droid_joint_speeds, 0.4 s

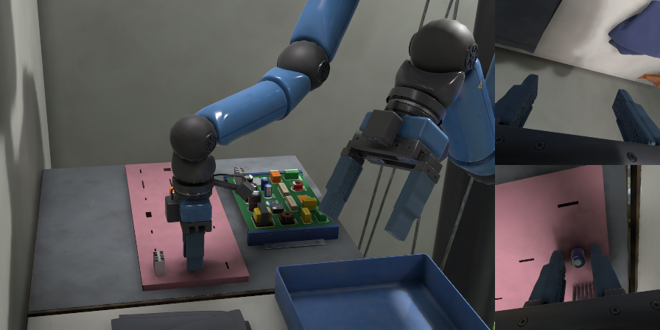R joints -19 32 56 0 -88 40, 588 -41 36, 0 0 -100, 36 93 0, 33. L joints 17 20 118 0 -94 -17, 607 379 315, 65 20 -73, -7 98 20, 94. Torso joints 735. Base. Camera 1129 908 700, -52 -75 -41, -83 55 3

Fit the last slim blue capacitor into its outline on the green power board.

[0.00, 0.00, 0.00, 0.00, 0.00, 0.00, 0.87, 0.00, 0.00, 0.00, 0.00, 0.00, 0.00, 0.00, 0.000, 0.000, 0.000, 0.000]
